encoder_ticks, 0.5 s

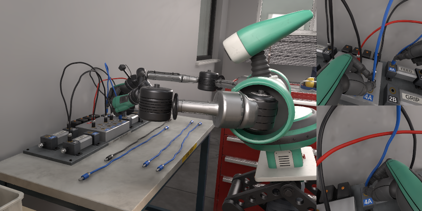R joints 107 25 -87 59 64 -50 85, 803 -100 110, 28 51 -81, 87 -49 -1, 0, tips 15 40 125, 16 55 127, 7 45 63, -10 43 56, -22 42 51. L joints 109 29 -94 95 41 -59 128, 686 -22 106, 37 -60 -71, -86 -50 -2, 0, tips 15 -39 125, 16 -57 126, 6 -43 70, -10 -41 62, -21 -40 56. Torso joints 133. Base. Camera 43 1060 413, 38 -90 -21, -92 -40 5
3268,2334,1052,2725,2773,1480,3019,0,15,40,125,16,55,127,7,45,63,-10,43,56,-22,42,51,3284,2379,980,3127,2512,1381,3502,0,15,-39,125,16,-57,126,6,-43,70,-10,-41,62,-21,-40,56,133,0,0,2048

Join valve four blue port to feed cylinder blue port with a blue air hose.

3246,2303,1059,2666,2796,1484,2980,0,19,73,109,23,20,107,7,45,63,-10,43,56,-21,42,51,3285,2348,953,3099,2517,1360,3477,0,15,-49,122,18,-46,123,6,-43,70,-10,-41,62,-21,-40,56,133,0,0,2048
